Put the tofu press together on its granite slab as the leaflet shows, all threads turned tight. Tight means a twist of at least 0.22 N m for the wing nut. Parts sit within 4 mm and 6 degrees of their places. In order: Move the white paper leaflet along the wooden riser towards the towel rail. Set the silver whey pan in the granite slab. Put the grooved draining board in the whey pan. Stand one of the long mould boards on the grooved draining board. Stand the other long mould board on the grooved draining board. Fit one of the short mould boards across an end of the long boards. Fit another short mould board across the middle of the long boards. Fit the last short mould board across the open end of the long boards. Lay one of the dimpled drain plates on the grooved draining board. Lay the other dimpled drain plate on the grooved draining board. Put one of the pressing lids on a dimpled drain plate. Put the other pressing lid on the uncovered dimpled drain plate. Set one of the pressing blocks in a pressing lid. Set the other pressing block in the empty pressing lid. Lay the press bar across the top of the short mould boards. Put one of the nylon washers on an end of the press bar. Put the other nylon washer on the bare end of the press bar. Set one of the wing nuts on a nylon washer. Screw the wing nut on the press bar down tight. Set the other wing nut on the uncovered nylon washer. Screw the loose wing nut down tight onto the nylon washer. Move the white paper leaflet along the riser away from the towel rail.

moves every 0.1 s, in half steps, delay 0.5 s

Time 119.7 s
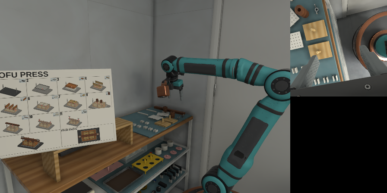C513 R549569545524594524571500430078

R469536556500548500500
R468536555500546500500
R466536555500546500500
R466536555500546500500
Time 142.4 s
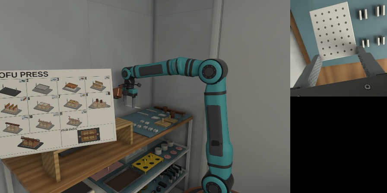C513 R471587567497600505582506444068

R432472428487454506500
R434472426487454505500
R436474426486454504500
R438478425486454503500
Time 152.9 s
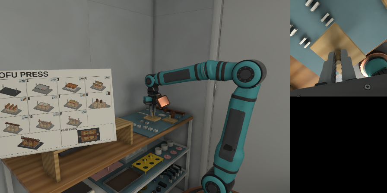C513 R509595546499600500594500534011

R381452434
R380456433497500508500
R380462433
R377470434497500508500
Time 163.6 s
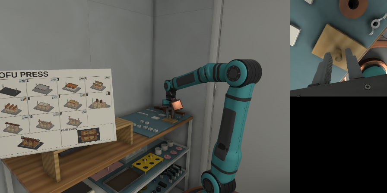C513 R547611576500600500600500509026

hold
R500498498
hold
hold
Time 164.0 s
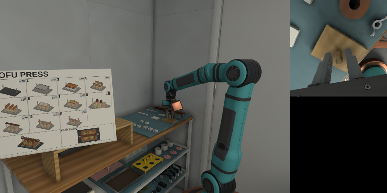C513 R547612576500600500600500509025

R500484498
R494470496
R461460483
R425460465
R394460451502500500500
R386458442504500500500
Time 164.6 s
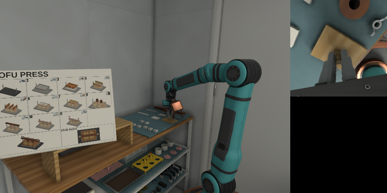C513 R547612576500600500600500509011

R387454437
R389454433
R391452434502500502500
R391452434504500502500
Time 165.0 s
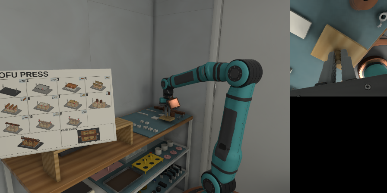C513 R537605572501600501600499508011

R391450432
R390452430504500500500
R390452431
R392454431502500500500
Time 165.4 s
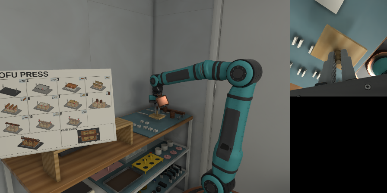C513 R520599563501600503600499508011

R392454431502498502500
R392458432504498502500
R390458432
R388460431504500502500
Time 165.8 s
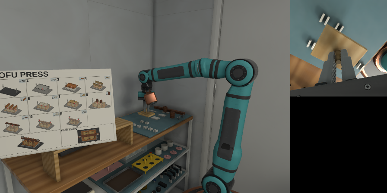C513 R499590550501600506600498508011

R388464433
R386468433504500500500
R385472434
R383478434504500500500
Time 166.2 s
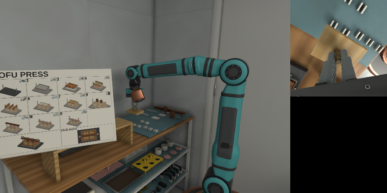C513 R481583539501600508600499509011

R383484436
R383490439504500502500
R380498443
R380506445
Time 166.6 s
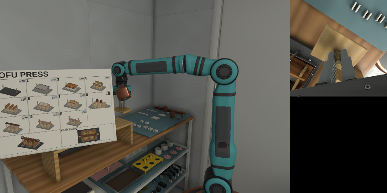C513 R461577527501600510600498508011

R382520450502500500500
R386534454504500500500
R397554462
R415566471
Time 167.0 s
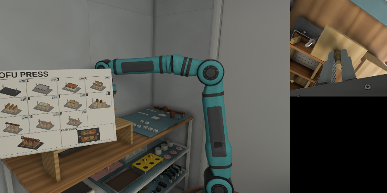C513 R441575517501599512600498508011

R446552484502498502500
R476528493
hold
hold
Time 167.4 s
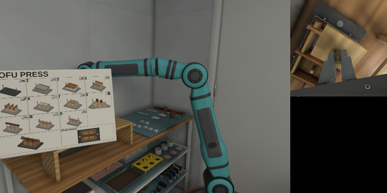C513 R421581509502599514600497508011

hold
hold
hold
R504496500
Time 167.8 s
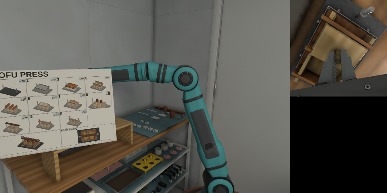C513 R414588507501599515600498509011

R506496502
hold
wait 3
R502504498
R504510496
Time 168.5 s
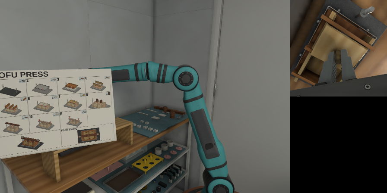C513 R414588507501599515600498509011

R504514494
R504514494
R502512494
R502512496
R502512498494500500500
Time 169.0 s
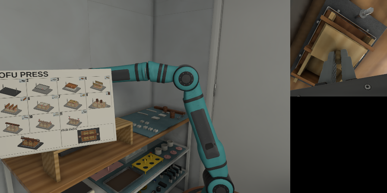C513 R414589507501599515600498509011

R502516502490500502500
R504522506482500501500
R504530506478500501500
R504536504480500501500
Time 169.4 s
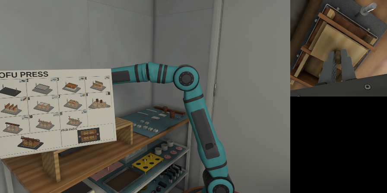C513 R414592506501599515600498509011

R502536502486500501500
R502532500
R502522500
R502516500
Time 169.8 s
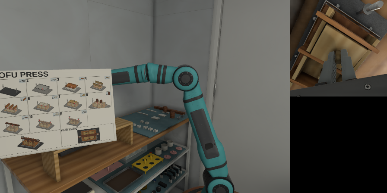C513 R414596507500600506600499509011

R502508500
R504504500
hold
hold
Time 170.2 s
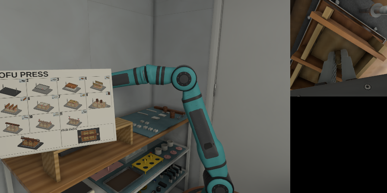C513 R414602507500600500600500509011

hold
R502498500500500500511
hold
hold
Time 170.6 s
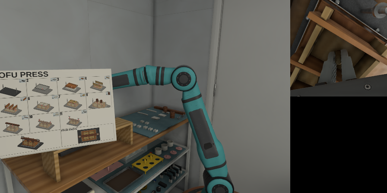C513 R414603507500600500600500509011

hold
R502478498
R502446498
R512412505
R531392517500502502500
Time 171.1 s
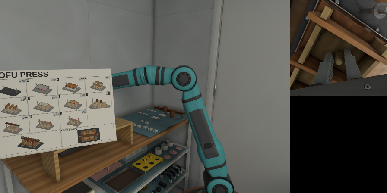C513 R414603507500600500600500509022

R557398533500504500500
R584418547500506500500
R604446560500506500500
R613470568500508500500
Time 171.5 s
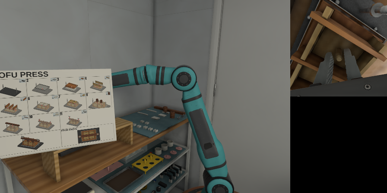C513 R414597507500600500600500509022

R618486571500508500500
R618496572500508500500
R619502573500506500500
R618506573502506500500
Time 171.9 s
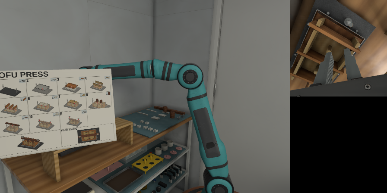C513 R426582514500600500600500506022

R617510572502506498500
R617514574502508498500
R616516574500508498528
R617518575500508500500
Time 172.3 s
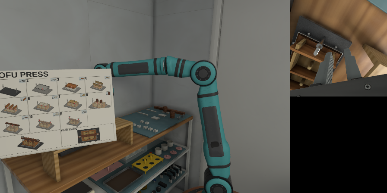C513 R445581526499600500600501502022

R616518574500506500500
R616518574502506500500
R615520574502508498500
R616522575502508498500
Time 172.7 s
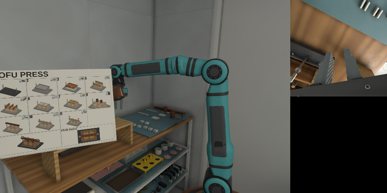C513 R465584539500600500600500498025

R614522573500508498500
R616522574500506500500
R614522575500506500500
R615522574502506500500
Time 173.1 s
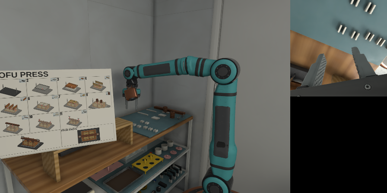C513 R484587551499600500600501494050

R614522574502508498500
R614522573502508498500
R615522573502508498500
R616522574502508498500
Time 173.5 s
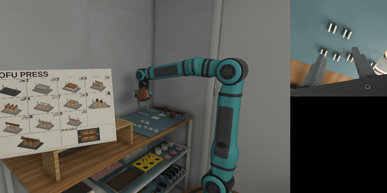C513 R503592564499600499600501490050

R617522572
R616522573
R617522570502502500500
R617522570
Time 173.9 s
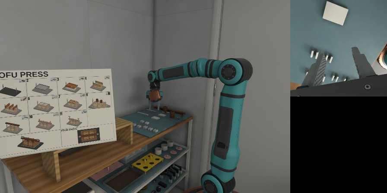C513 R523596576499600500599501486050

R597518557
R559510537500502498500
R523504514
hold
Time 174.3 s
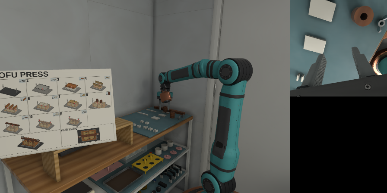C513 R540599587499600500599500484050

R500498498
hold
hold
hold
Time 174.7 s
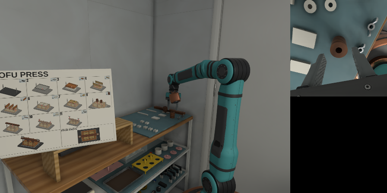C513 R555602596499600500598501483050

R497498496
hold
hold
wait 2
R500516498
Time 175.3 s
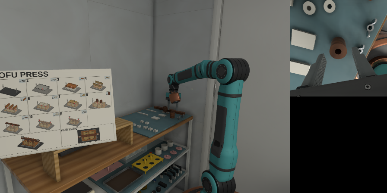C513 R554602596500600500598500483050

R500534498
R500544498
R502538498
R502526498
R502518498
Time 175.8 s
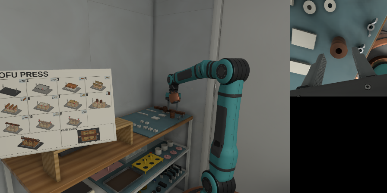C513 R554603596500600500598500483050

R500510500
hold
hold
R500498498500500500460
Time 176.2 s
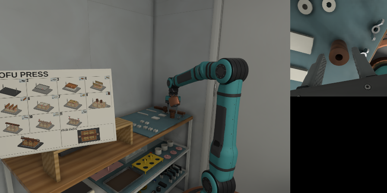C513 R554610596500600500598500483050

R500496498500500500460
R500498498500500500460
R502496498502500500490
R502498498502500500490
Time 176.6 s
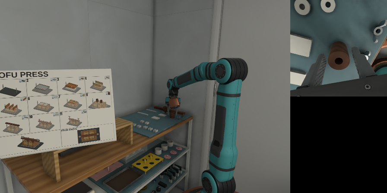C513 R554611596500600500598500483050

R502496498500500500490
R500498498
hold
hold
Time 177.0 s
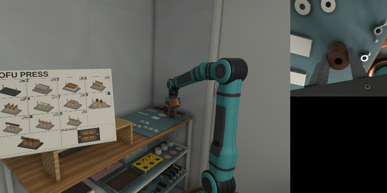C513 R554611596500600500598500483034

hold
hold
hold
R500484498
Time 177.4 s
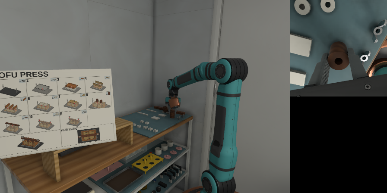C513 R554611596500600500598500483034

R495470493
R465460472
R432460447
R403464426
R392468420
R390472418
R390474418
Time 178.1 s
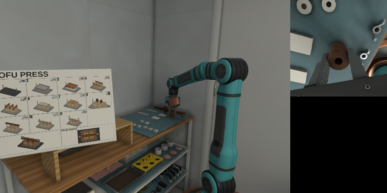C513 R553608595500600500598500482034

R389474416
R389476416
R389476416
R389478416
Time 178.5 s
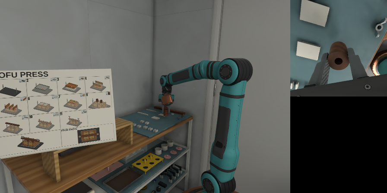C513 R536603583501600500598499482033

R389478416
R390480418
R388480419
R388480419
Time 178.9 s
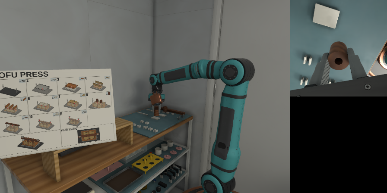C513 R517599569501600500598499482033

R388482419
R388482419
R388484419
R388486419
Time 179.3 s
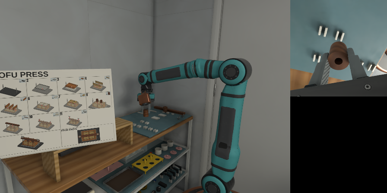C513 R498595555501600500598499482033

R386486421
R386488421
R386488421
R386488421
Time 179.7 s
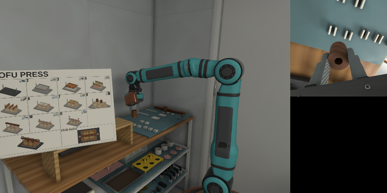C513 R479593542501600500598499482033

R386490423
R385490425
R385494425
R385492425
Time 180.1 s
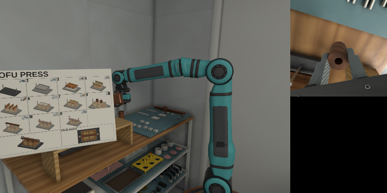C513 R462591530501600500598500482033

R385494425
R383494428
R383494428
R384494430
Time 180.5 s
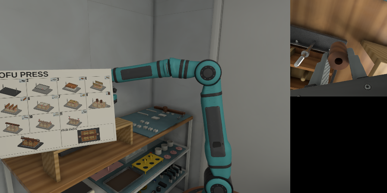C513 R440589516501600500598500482033

R388496431
R397498437
R429500456
hold
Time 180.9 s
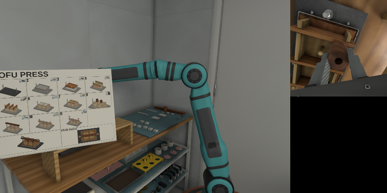C513 R420589503500600500598500482033

hold
R504494499
hold
hold
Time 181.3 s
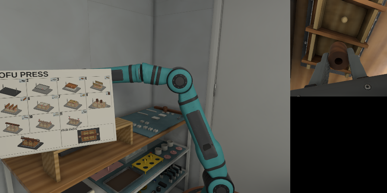C513 R402589492501600500598499482033

hold
hold
R504496501
hold
